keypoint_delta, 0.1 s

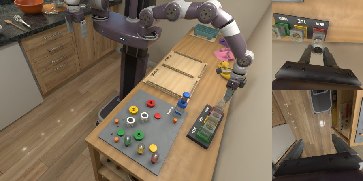R -292 444 898, 0 100 0, 85 0 -52, 94. L 570 586 618, 11 99 -11, 66 0 75, 41. Base. Camera 1641, 7 69 72, 99 -10 0

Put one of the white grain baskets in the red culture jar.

R500500500500500500500500500 L500519500496500497503501504 B500500500
